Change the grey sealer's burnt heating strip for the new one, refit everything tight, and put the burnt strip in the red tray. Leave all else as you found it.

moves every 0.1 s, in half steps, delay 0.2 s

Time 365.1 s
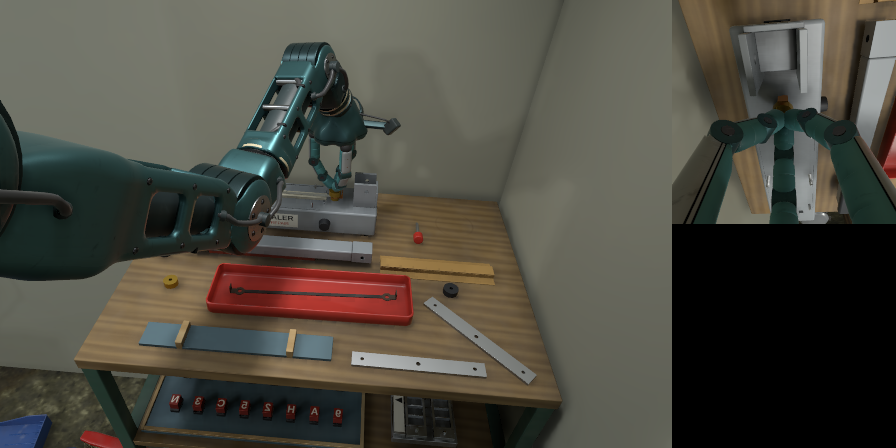C539 R503618434500600501439501421000t500493653i507504653m494504654e470579360

hold
Rm506496496
R499500498
R499500498i494496497
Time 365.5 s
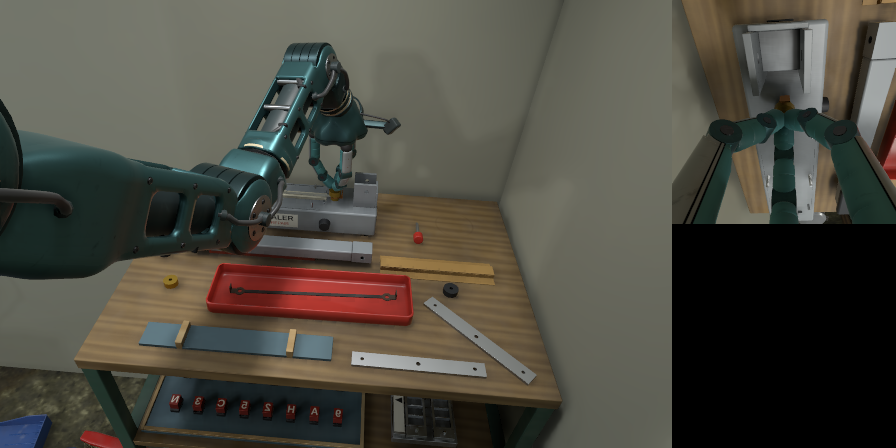C539 R503618434500600501439501421000t500492653i507504653m494504654e470579360

hold
Rt500505498
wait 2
R500520500t500504497m506497497
R500536500500508500500
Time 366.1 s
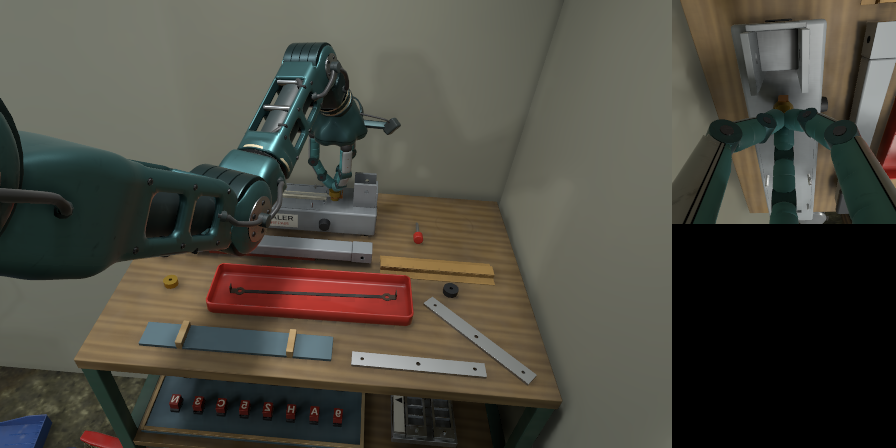C539 R503618434500600501439501421000t500492653i507504653m494504653e470579360

R499532498498548501500
R497530499497594503500t500507496i492495495m509495495
R498530501495618504500
R498526501496616502500
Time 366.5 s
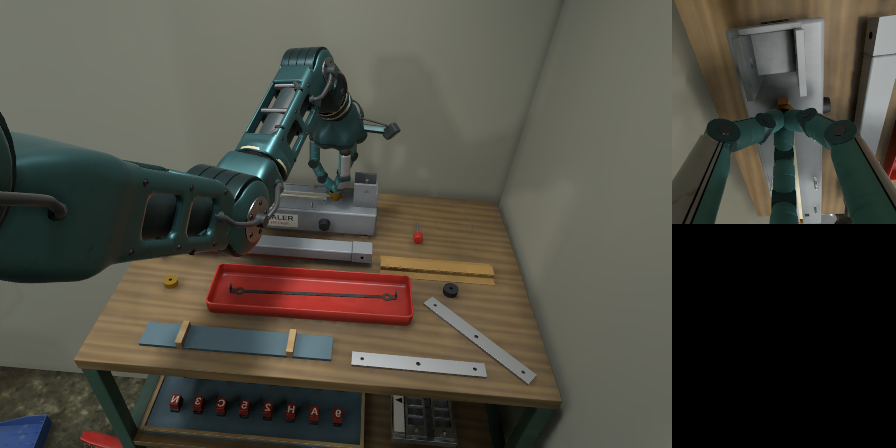C539 R503619434500600502429502429000t500492653i506504653m494503653e470578361

R499508498496576500500t500507497
R499492498497524499500
R500488500498458501500t500508498i491495496m509495496
R498490501500406500500t500508497
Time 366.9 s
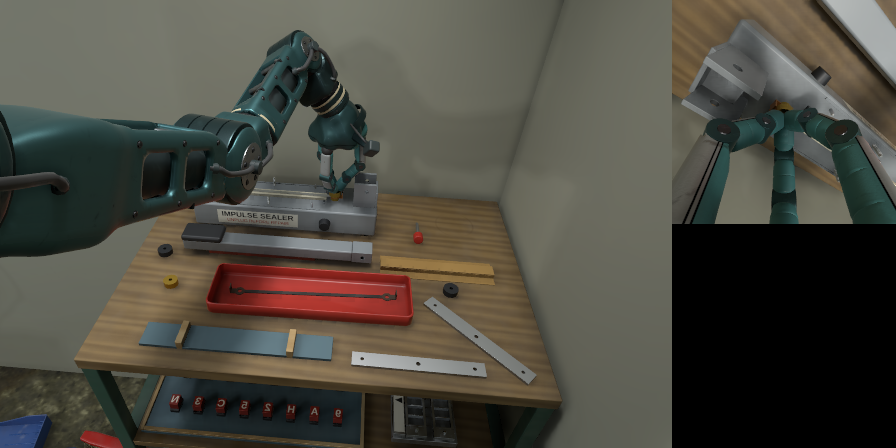C539 R503619434500600501400500494000t500492652i506504652m494503652e468567369

R500494496500382500500m510494495
R501500497502386499500
R503520501502426499500
R503538501502478499500
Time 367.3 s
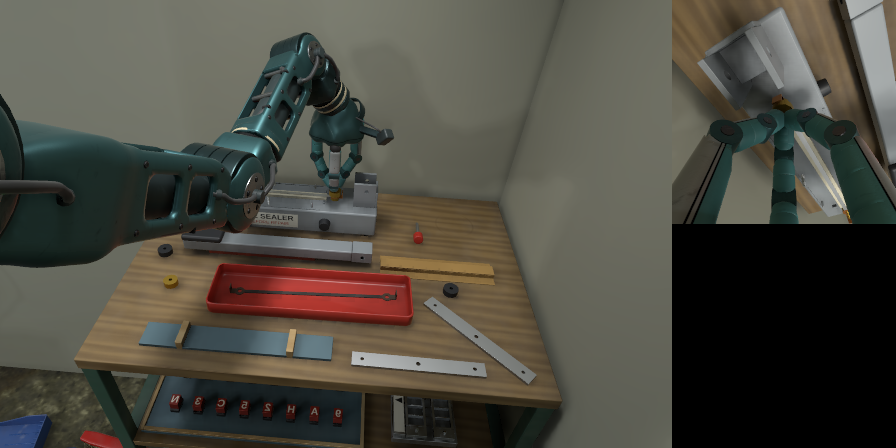C539 R502618434499600500417499444000t500493653i507504653m494504654e469576363

R500530500498544501500
R498532496496596502500
R497532499495620502500
R497528499496618502500
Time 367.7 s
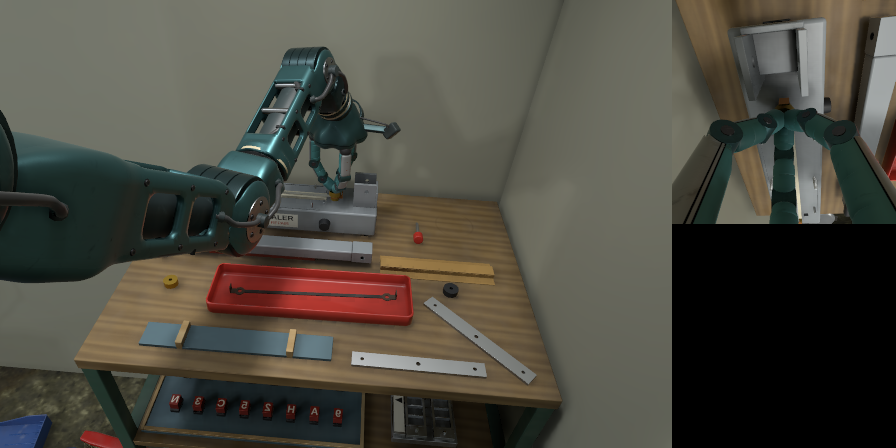C539 R503619434500600502430501429000t500493653i506504653m494503653e470578361

R499510498496578502500
R499494498496524500500
R499490498497458499500
R499490498500408500500
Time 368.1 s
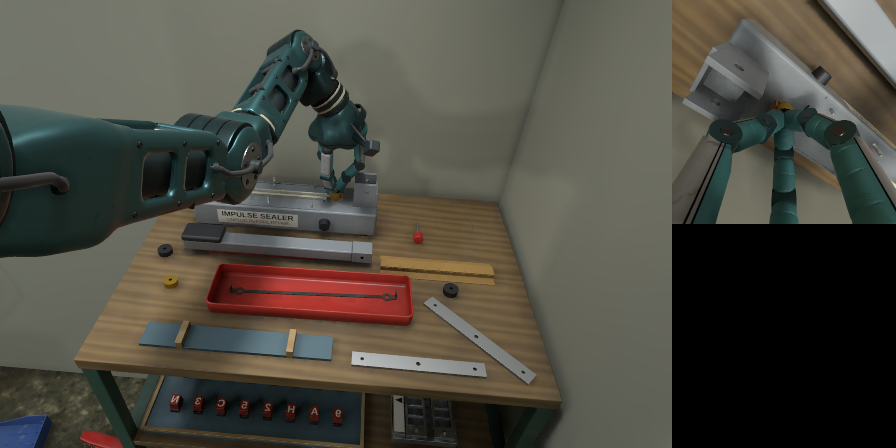C539 R503619434500600502400500494000t500493653i506504653m494503653e468567369

R499494494500384500500
R501500497502386499500
R503520501502426499500
R503538501502478499500
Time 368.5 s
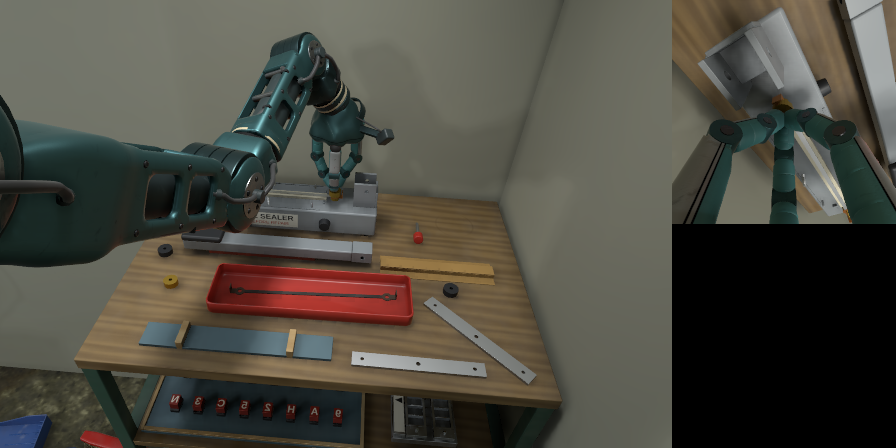C539 R502618434499600500417499445000t500493653i507504653m494504654e469576363

R500532500498544501500
R497532497496594502500
R497532499495620502500
R497528499496618502500
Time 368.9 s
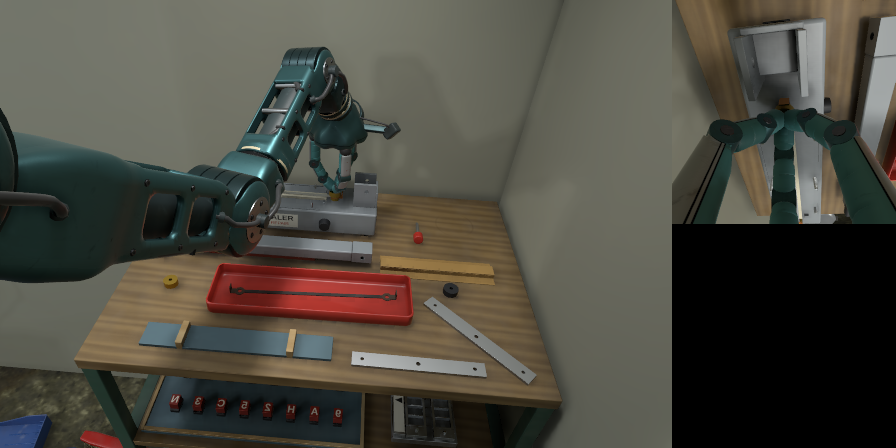C539 R503619434500600502429502429000t500493653i506504653m494503653e470578361

R497510499496578502500
R497494499496524502500
R497490499498458501500
R499490498499408498500
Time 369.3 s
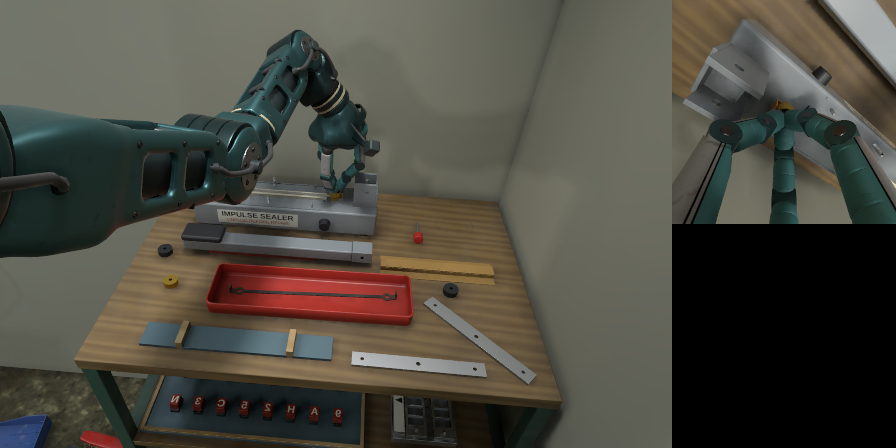C539 R503619434500600502400500494000t500493653i506504653m494503653e468567369

R501496493499382498500
R503500497501386497500
R504520498502426499500
R501536502500480500500
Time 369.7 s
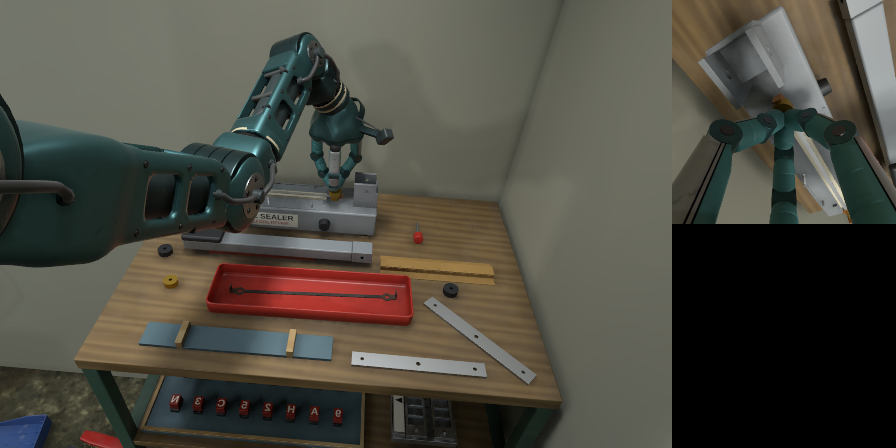C539 R502618434499600500417499444000t500493653i507504653m494504654e469576363

R498532501498544501500
R497532499497594503500
R497532499497620503500
R498528501496618502500
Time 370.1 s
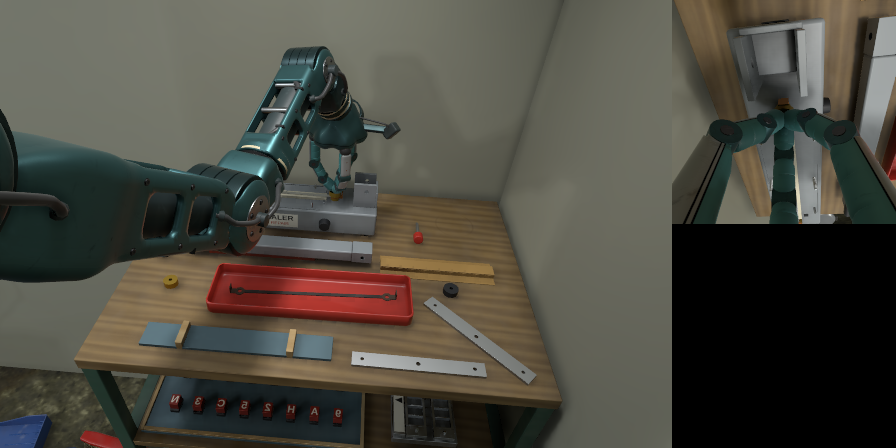C539 R503619434500600502430501429000t500493653i506504653m494503653e470578361

R497510499496578500500
R498494496496524500500
R498490496496458502500
R498490496498408501500
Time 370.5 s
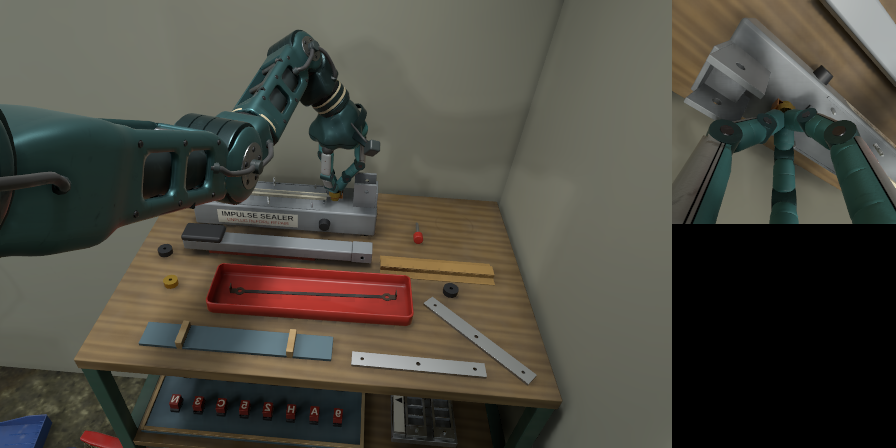C539 R503619434500600502400500494000t500493653i506504653m494503653e468567369

R499496494499384498500
R501500497501386497500
R503520501502426499500
R503538501502478499500
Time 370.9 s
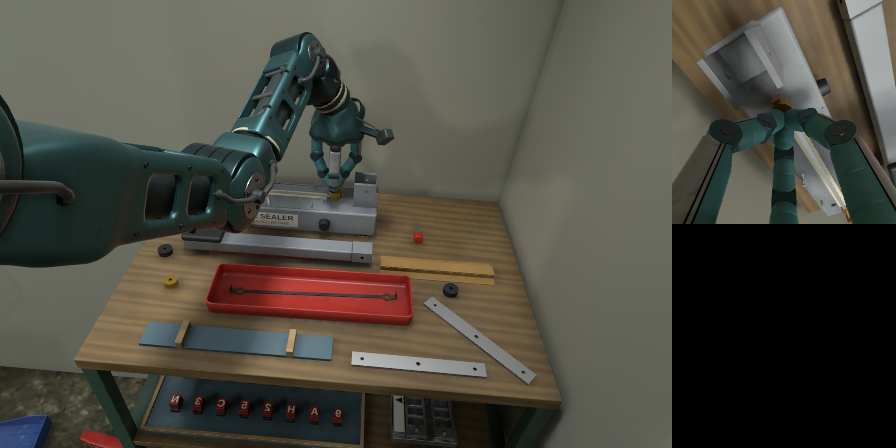C539 R502618434499600500417499444000t500493653i507504653m494504654e469576363

R500532500500544500500
R499532498497596503500
R497532499495620504500
R497528499495618502500
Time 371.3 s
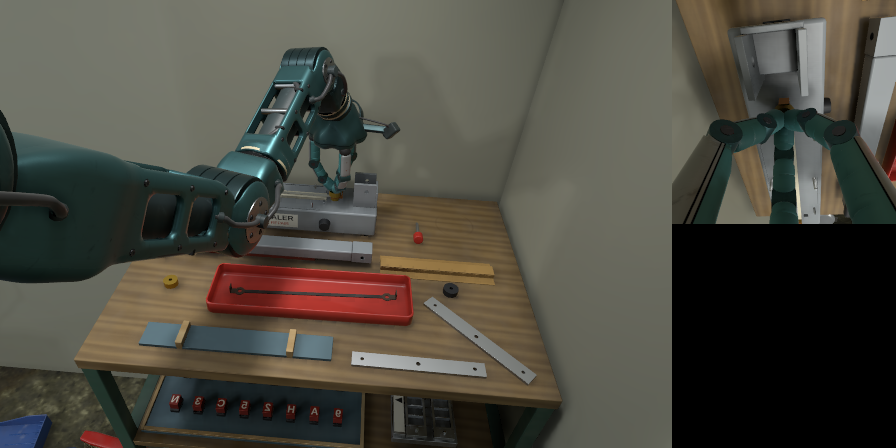C539 R503619434501600502430502429000t500493653i506504653m494503653e470579360

R497510497496578500500
R498494496496524500500
R498490496496458500500
R499490498500408500500
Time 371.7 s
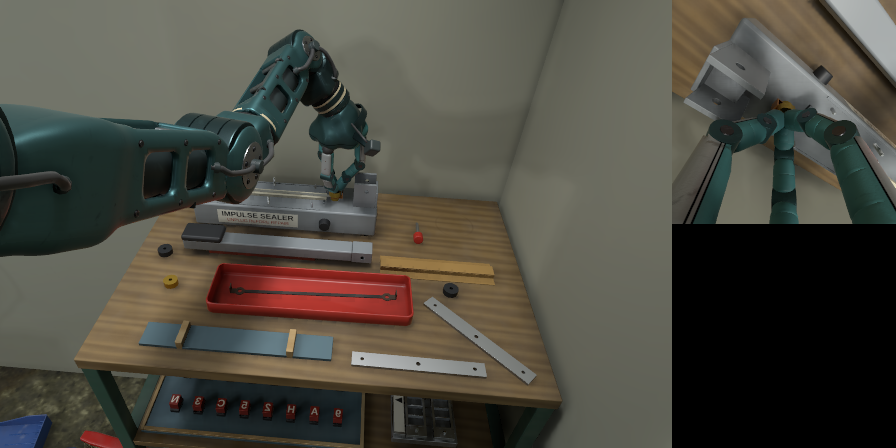C539 R503619434500600502400500494000t500493653i506504653m494503653e468567369

R500496496500382500500
R501500497501386497500
R502520499501426497500
R502538499500480500500
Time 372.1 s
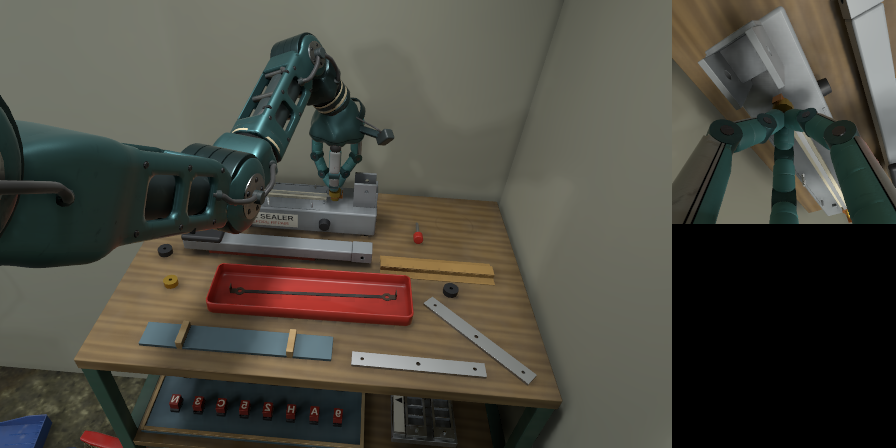C539 R502618434499600500417499444000t500493653i507504653m494504654e469576363

R500532500499544503500
R499532498497596503500
R497532499496620502500
R497528499496618502500
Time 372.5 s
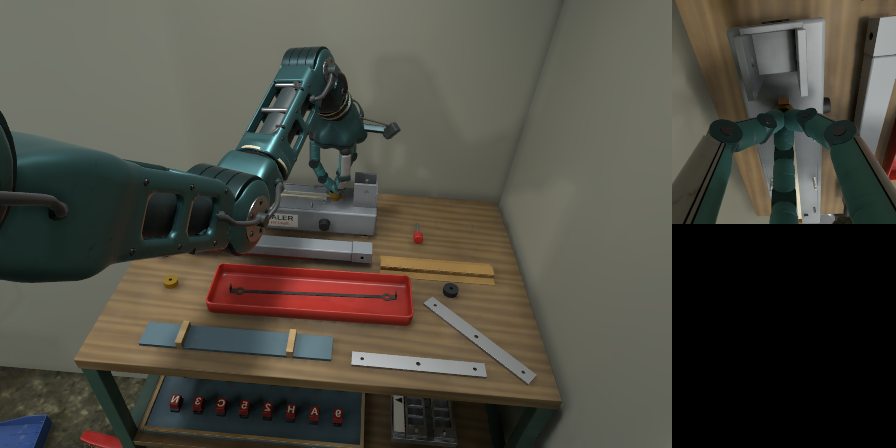C539 R503619434500600502430501429000t500493653i506504653m494503653e470578361

R497510499496578502500
R498494496496524500500
R498490496496458500500
R498492496497408499500
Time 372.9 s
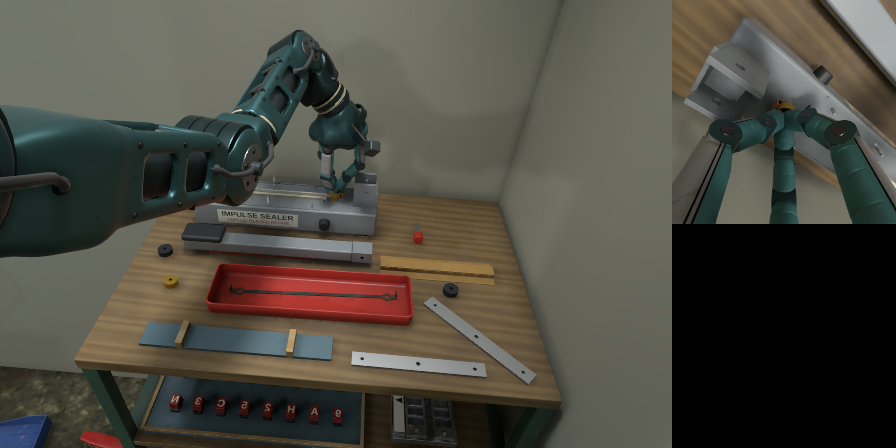C539 R503619434500600502400500494000t500493653i506504653m494503653e468568369

R500496496500384500500
R501496497502386499500
R503498501502426499500
hold
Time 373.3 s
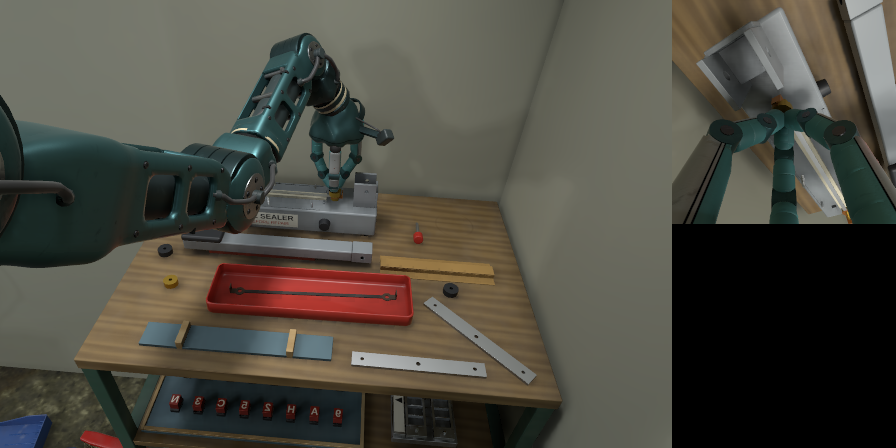C539 R502618434499600500417499444000t500493653i507504653m494504654e469576363

R501502502500496500500
Rt500505497i494496496m507496496
R499504498
R499526498500500500500m506496496
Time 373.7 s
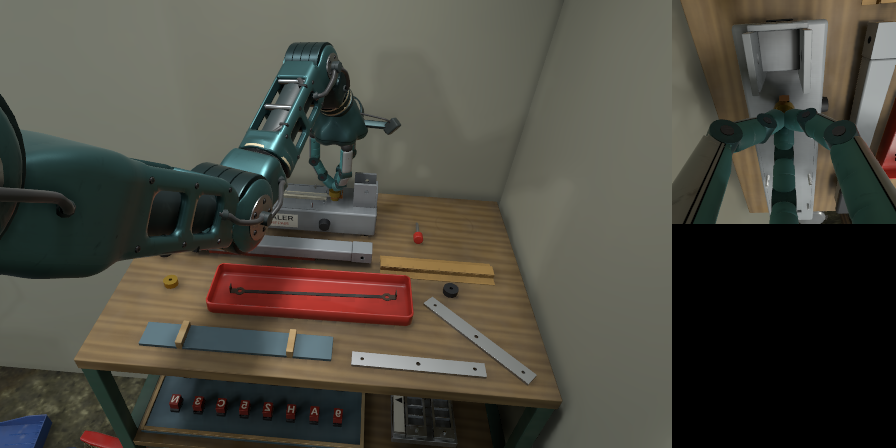C539 R503618434500600500439500421000t500493653i507504653m494504654e471579360

R500546500500508500500i494497497
R499542498498548501500
R499542498496594502500t500507497i491495496m509495496
R497542499495620504500
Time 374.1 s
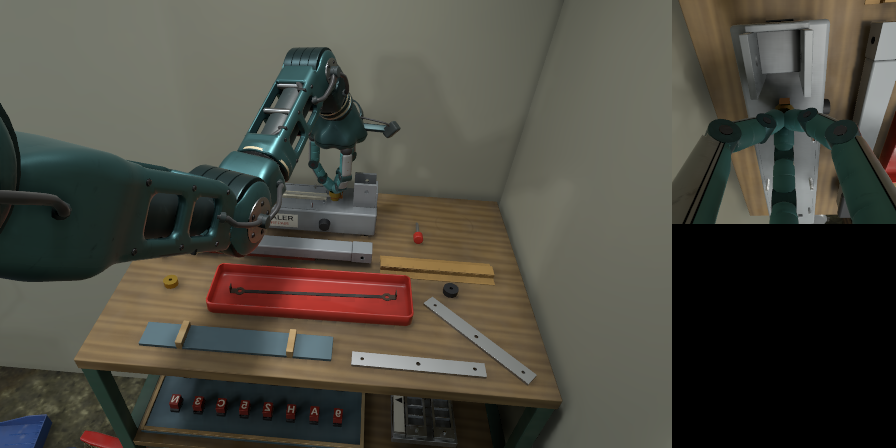C539 R503619434500600502438502422000t500493653i507504652m494503653e470579360

R497538499495618504500t500508497
R497516497495576502500
R496494495494522501500
R497490497496458500500
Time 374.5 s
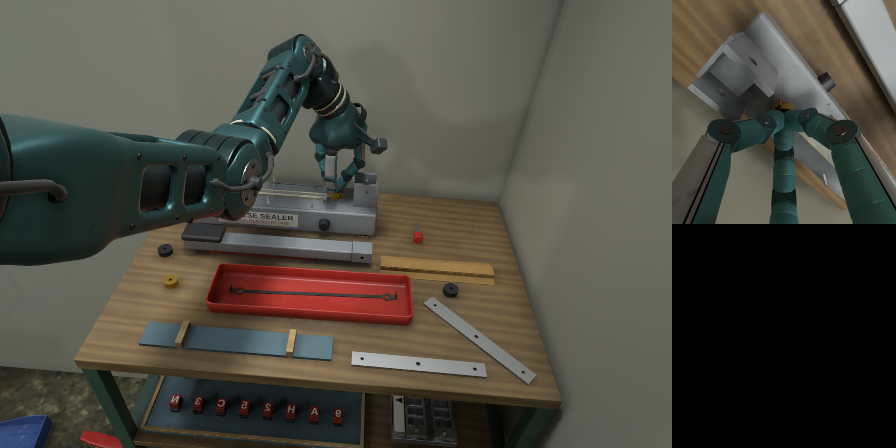C539 R503619434500600503401500484000t500493653i506504652m494503653e468570368

R499492498498408501500
R499496494500382500500m510494494
R501500497502384499500
R504524500502426499500
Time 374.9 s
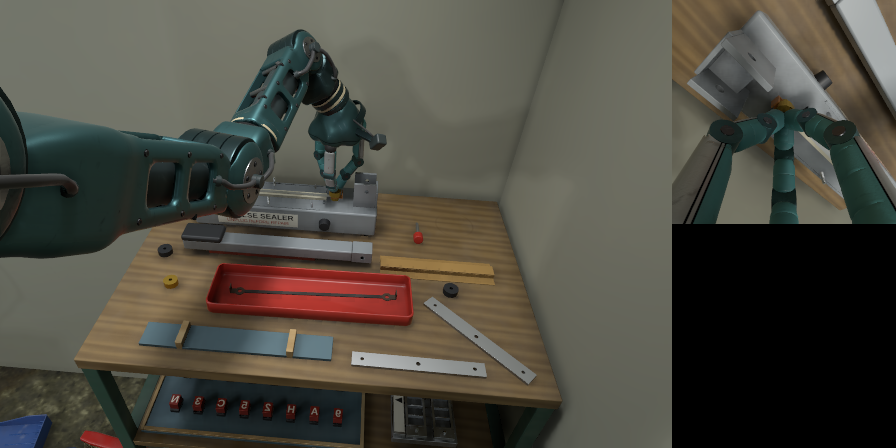C539 R503618434499600500407499464000t500493653i507504653m494504654e468573365

R503546501502480499500
R497544499498546501500i491495495
R497544497495594504500
R497544499494620505500
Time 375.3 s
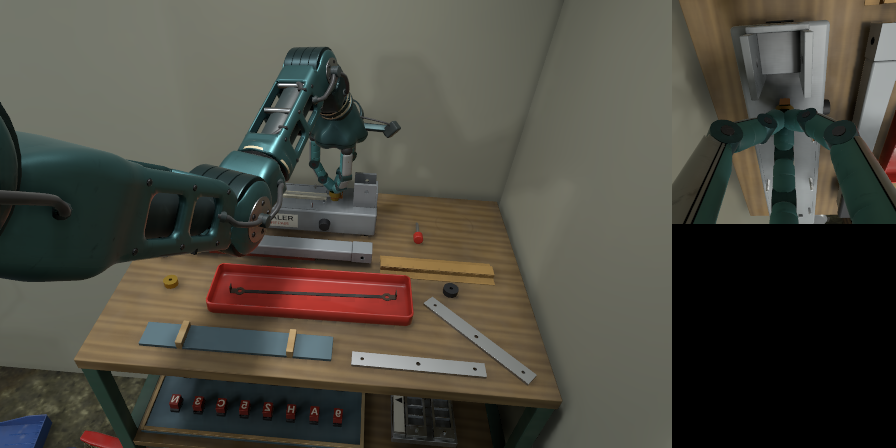C539 R503619434500600502438502422000t500493653i506504653m494503653e470579360

R497538497495618502500
R498516495494578501500
R498494490494532501500
R498490490
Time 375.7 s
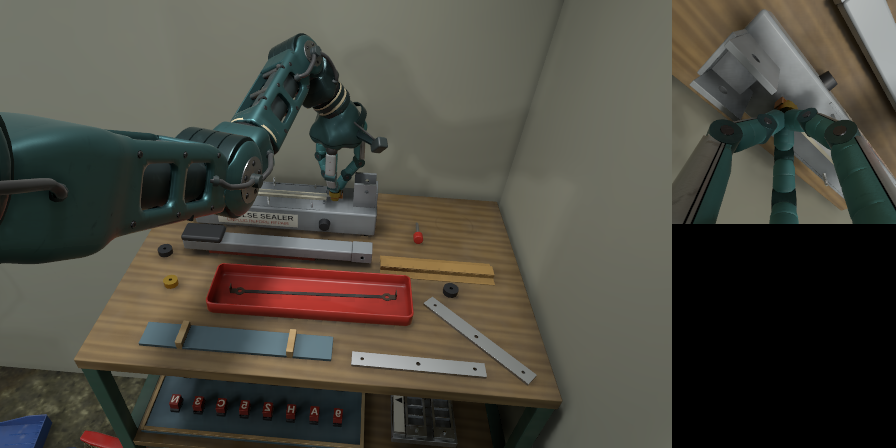C539 R503619435500600503401501483000t500493653i506504653m494503653e468569368

hold
R498494496500502500500
hold
hold
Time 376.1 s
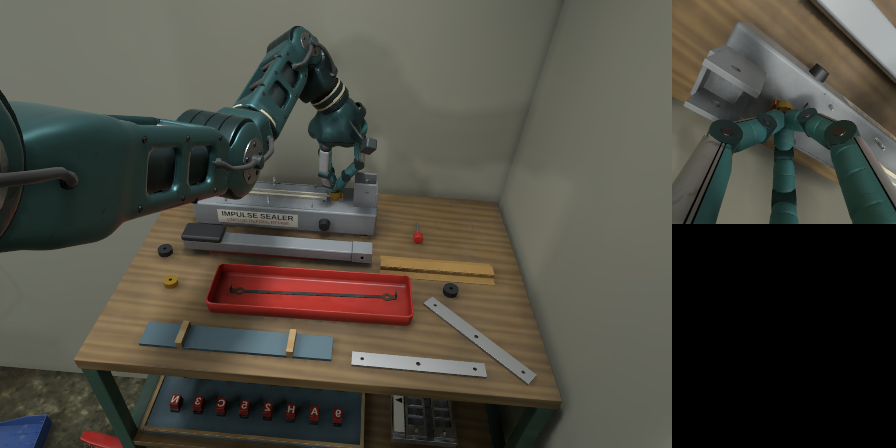C539 R503618434500600500400500496000t500493653i507504653m494504653e468567369

hold
hold
R501498502t500505498i494496497m507496497
hold
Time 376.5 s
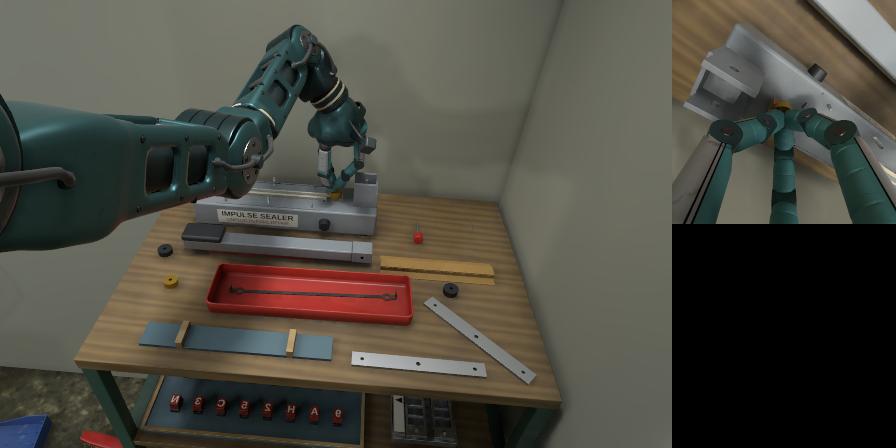C539 R503618434500600500400500497000t500493653i507504653m494504653e468567369

R501500502t500505497
Rt500505497i494497497m506496496
hold
hold
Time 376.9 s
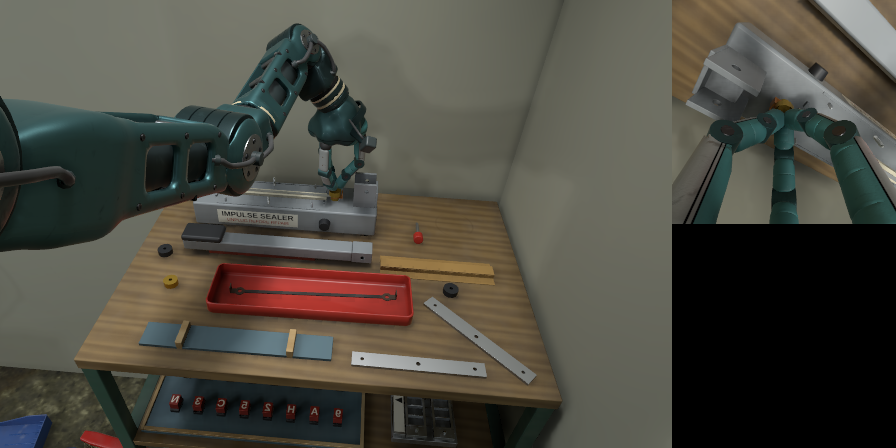C539 R503618434500600500400500497000t500492654i507504654m494504654e468566370

R500500500500452500500
R500504500500410500500
R501526497500430500500
R502544499502476499500i494497496
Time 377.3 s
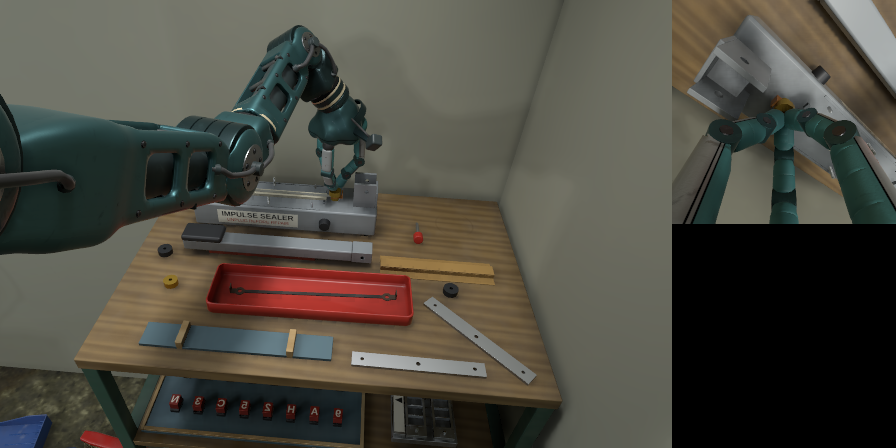C539 R503618434500600500403500475000t500492653i507504654m494504654e468569368

R499542498500520500500
R499542498496546502500t500507496i491495495m509495495
R500542500495560502500
R499536498495560504500t500507497
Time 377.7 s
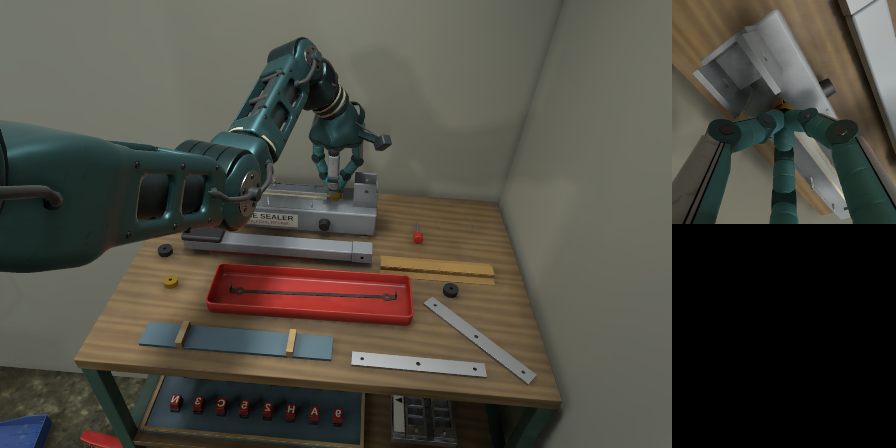C539 R503619434501600503406502465000t500493653i507504652m494503652e468574365

R499514498497538503500
R498494496496516502500m509495496
R497490497
R497490497t500508497
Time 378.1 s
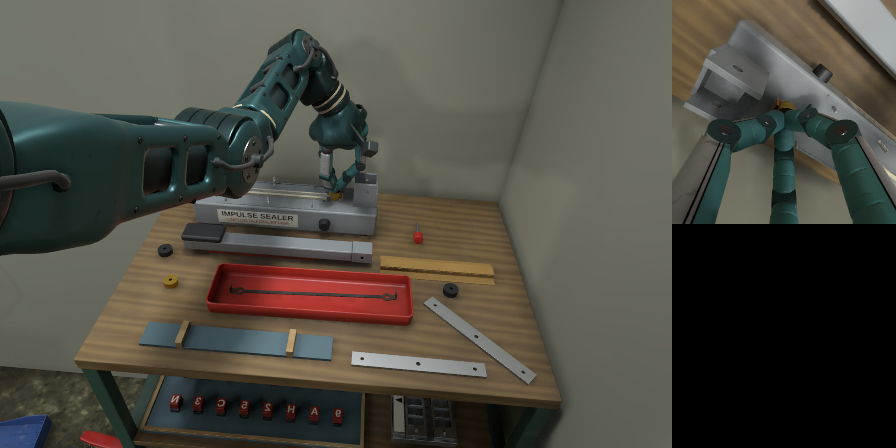C539 R503619434500600502400500496000t500493653i507504653m494504653e468567370

R498492496
hold
hold
hold
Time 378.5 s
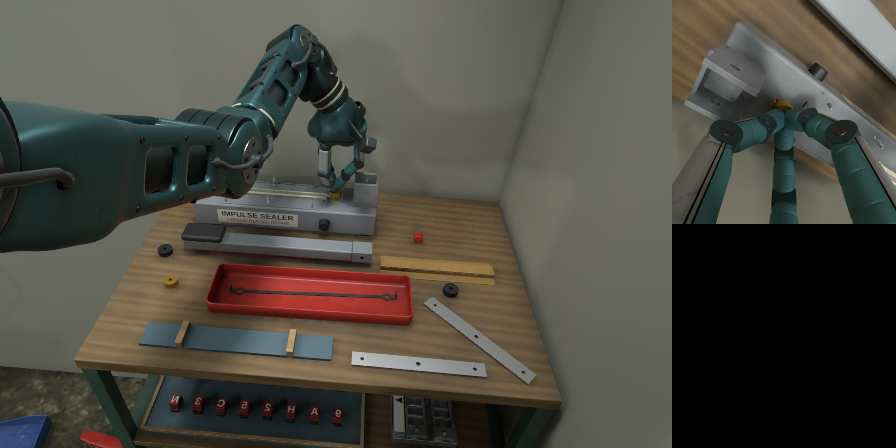C539 R503618434500600501400500497000t500493653i507504653m494504653e468567370

R501502502
R501502502t500505497i494496497m507496496
hold
Rm506496496
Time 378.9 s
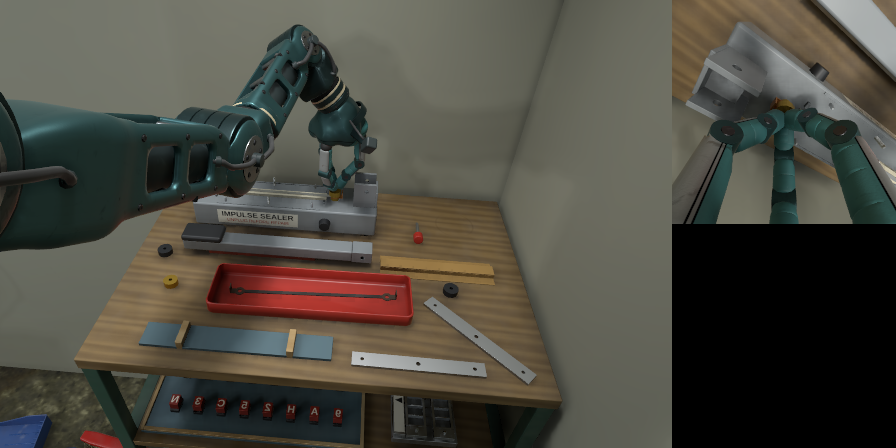C539 R503618434500600501400500497000t500493653i507504653m494504653e468567370

hold
hold
R499478498t500503498i496497497m504497497
R497458497t500496499i502501499m497501499
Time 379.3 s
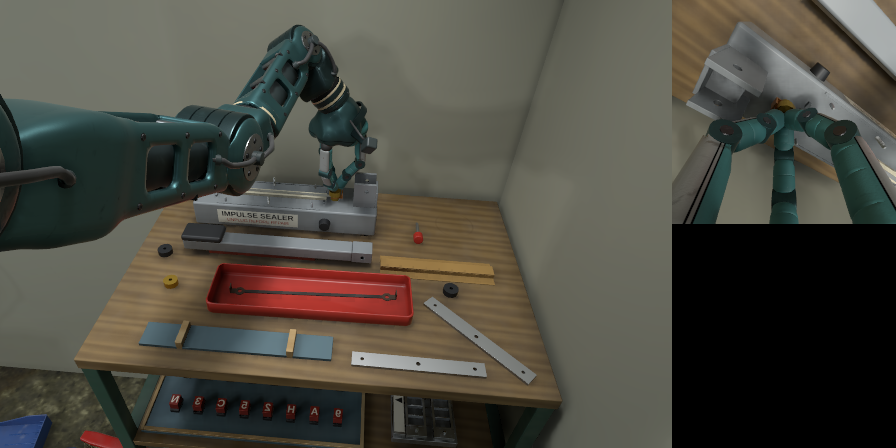C539 R503618434500600501400500497000t500492653i507504653m494504653e468566370

R486456493500498500500t500488499i509505499m490506499
R471468485498492501500t500486500i512507500m488507500
R446486474498486501500t500490500i510506500
R427498465500482500500
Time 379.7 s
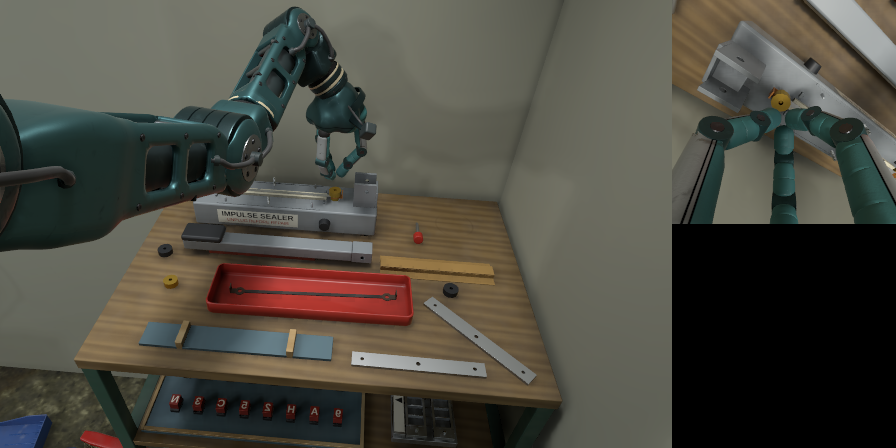C539 R501611433500600501400500496011t500485652i511506652m489507652e467566370

R412508456500478500500i502501500m498501500
R408510452500476500500t500501500
R408514447498476501500
R410518446498476501500
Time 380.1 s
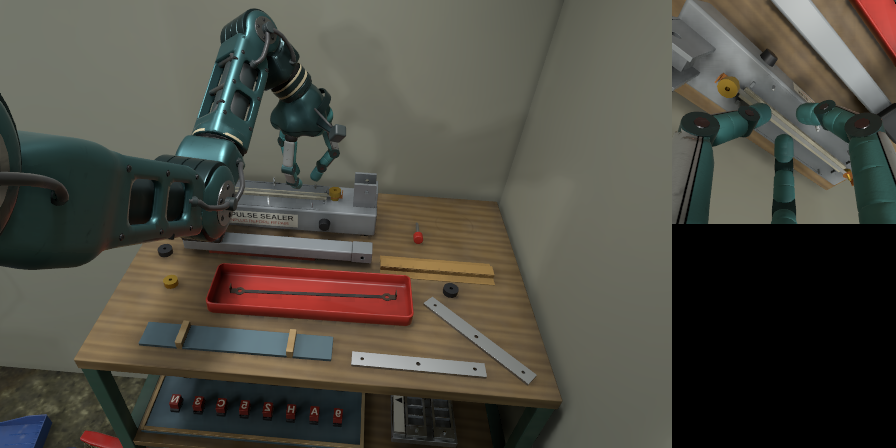C539 R486611426500600501402500482027t500478652i519511652m481511653e460578364

R411520444498474501500
R415522442498474501500
R418526440500476500500
R417530438500476500500
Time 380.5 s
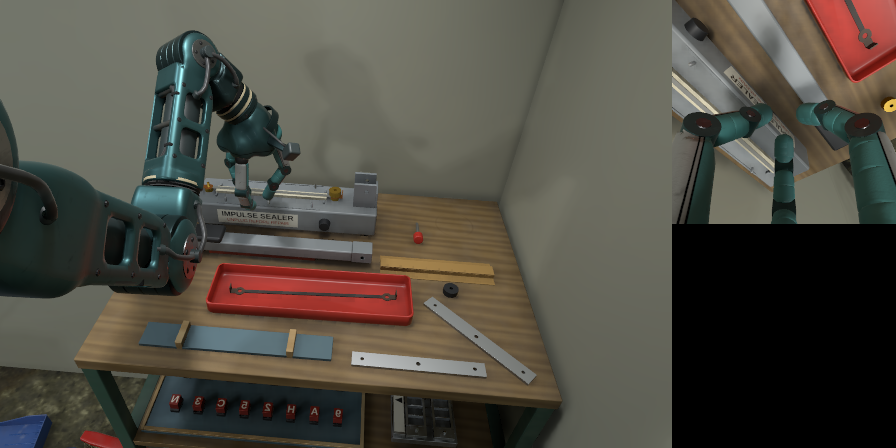C539 R467614414500600501407500464026t500479652i519511652m481511653e450590353

R419534438498476501500
R424536438498476501500
R429536440498476501500
R435534444500478500500
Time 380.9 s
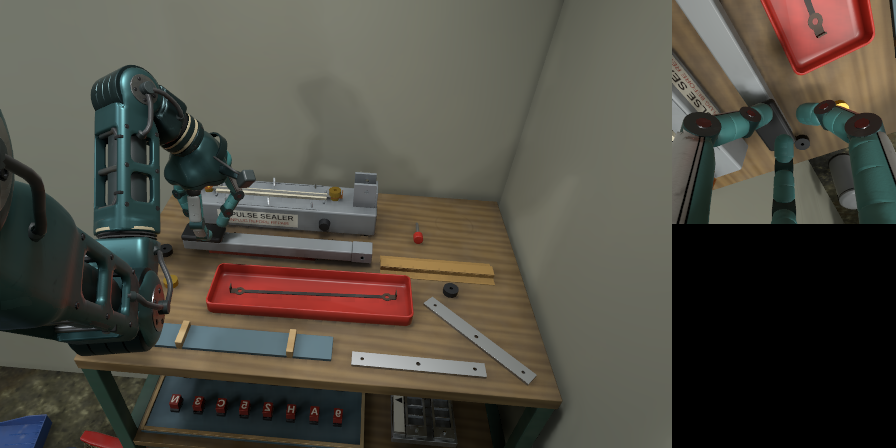C539 R449621401500600501414500448026t500479652i519511652m481511653e442600340

R451528454501482502500
R468520468499488503500
R484510485
hold
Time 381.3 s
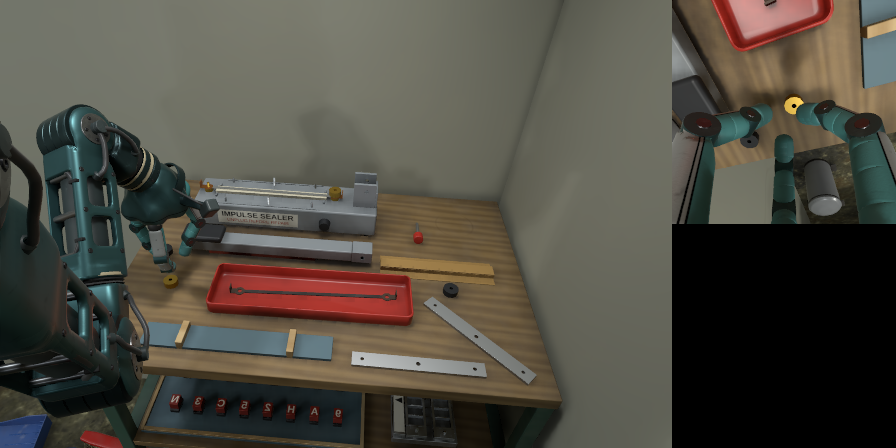C539 R437627391500600501423501436026t500479652i519511652m481511653e439605327

R501502502500500500500
R501500502
R500504500
R501524497
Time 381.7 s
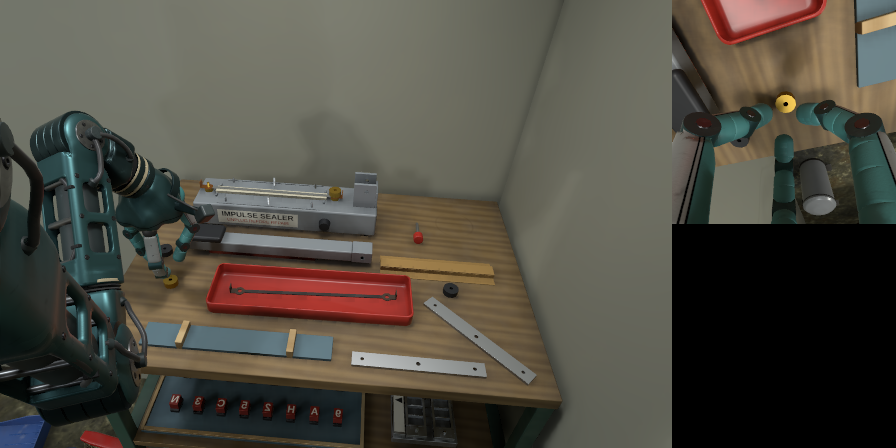C539 R436628390500600501424500435026t500479652i519511652m481511653e439606325

R503544497499500498500
R502548499
R500538500
R500522500
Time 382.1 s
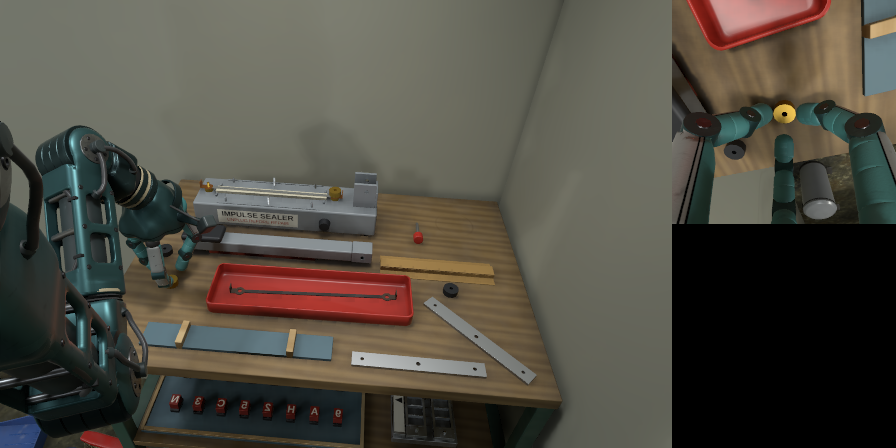C539 R436634389501600500424500435026t500479652i519511652m481511653e440607322

hold
hold
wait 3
R499498498
hold
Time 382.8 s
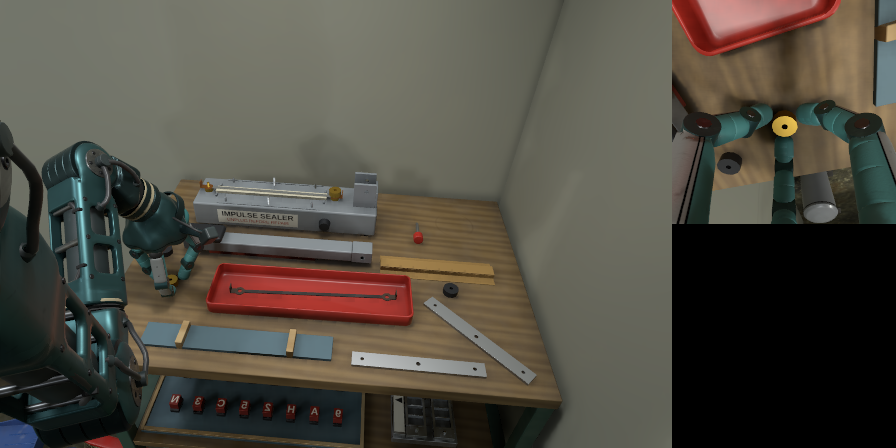C539 R436638389500600500424501435026t500479652i519511652m481511653e440608320

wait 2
Rt500505500i496498500m505497500
hold
Rt500505500i496498500
Rt500501500i499500500m501499499
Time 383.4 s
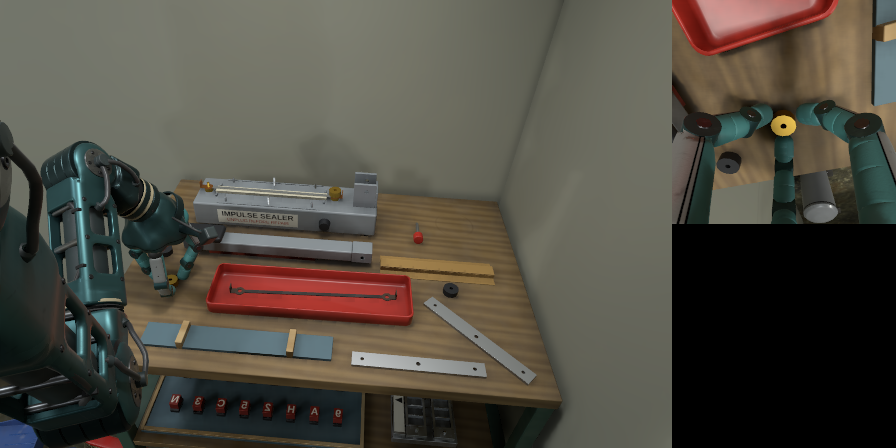C539 R436638389501600500424501435024t500480652i518510652m482510653e440608320

Rt500504498i496497498m505497497
Rt500506497i493496496m508495496
hold
hold
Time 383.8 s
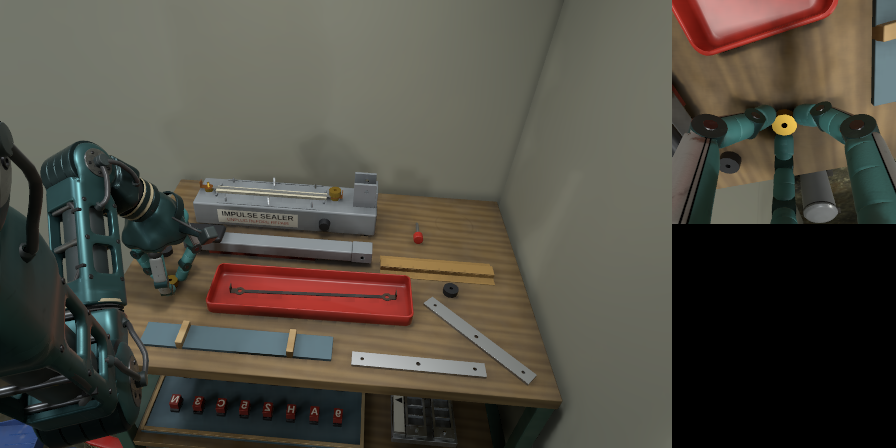C539 R436638389500600500424501435019t500483653i516509653m484509653e440608320

hold
Rt500504498i495497498m506497497
Ri496498499m505497498
hold
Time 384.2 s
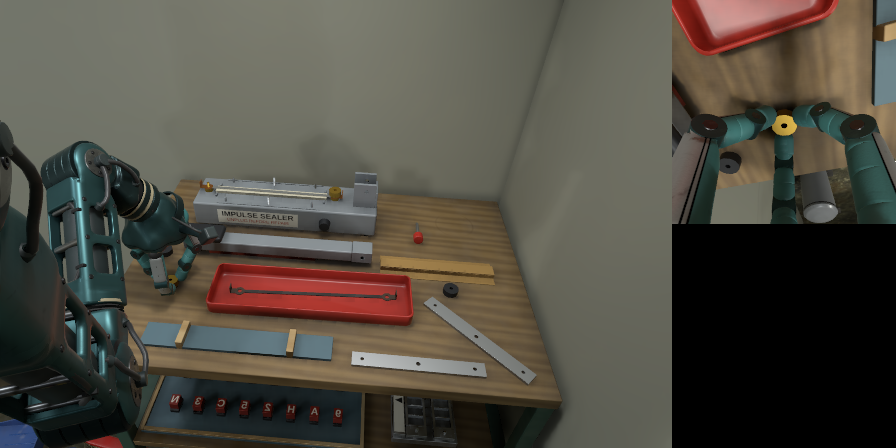C539 R436638389500600500424501435018t500483652i515509652m485509652e440608320

Rt500504498
R498490501i496497498
R499474503
R501460513500504500500
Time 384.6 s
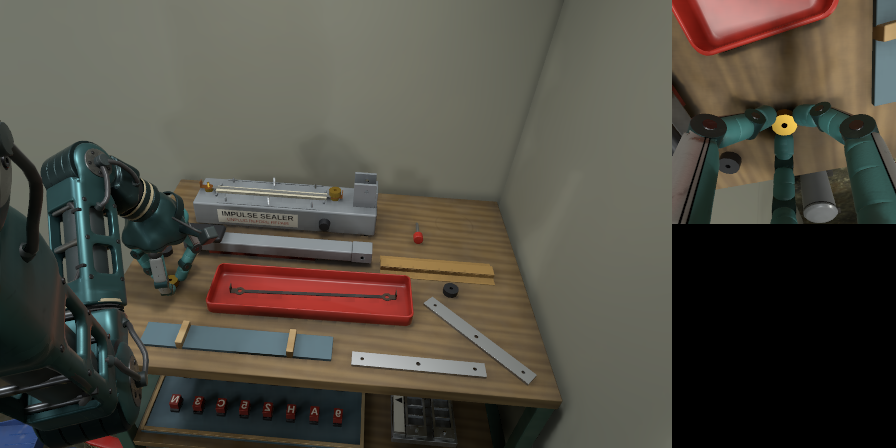C539 R436638389501600500424501435019t500483652i516509653m485509653e440608320

R504450529498510501500
R505444550498520501500
R506442567500528500500
R508446580500532500500
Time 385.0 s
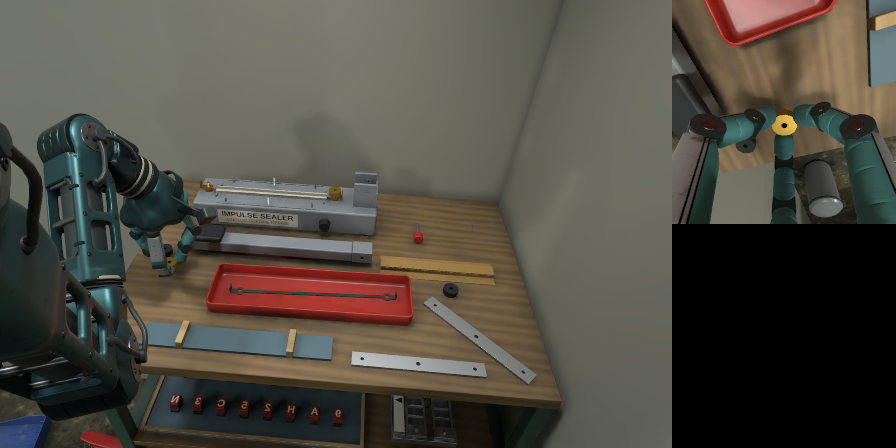C539 R437629393500600500421500439018t500483652i516509652m485509653e439606326

R510456585500534500500
R511466587500534500500
R512474589502534499500
R512482589502534499500i495497497
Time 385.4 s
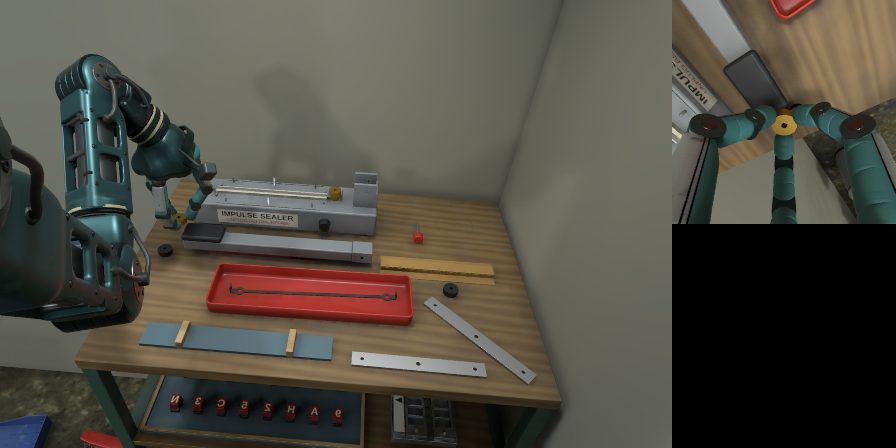C539 R438619410500600500409500459018t500483652i516509652m485509653e436596345

R512486589502534499500m506496497
R512492580500532500500t500505498i494496497m507496497
R511496568500528500500
R509504549500522500500
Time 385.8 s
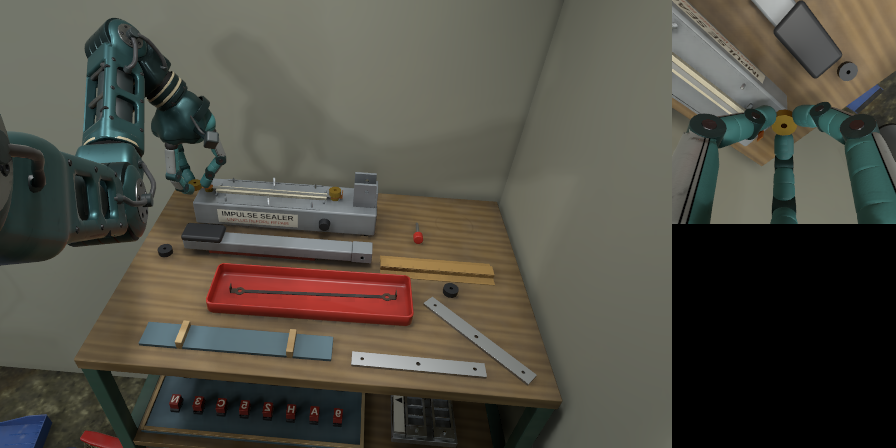C539 R441615429500600500401500483018t500483652i515509652m485509653e435580362

R506514528502512499500
R501516513502506499500
R500510504t500504498i495497498m506496497
Ri496497499m504497498
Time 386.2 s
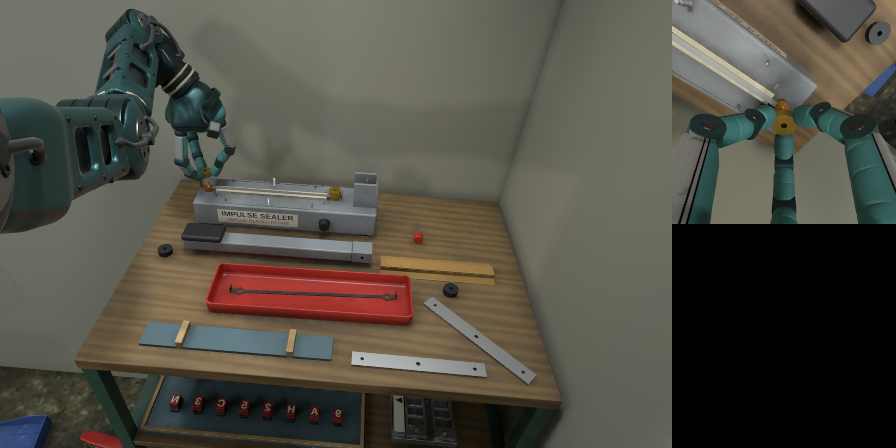C539 R443616438501600500400501496018t500483652i515509652m485509653e435565372

Rt500504499m504497498
Ri496497498m504497498
R500506500m504497498
R502514499501498502500
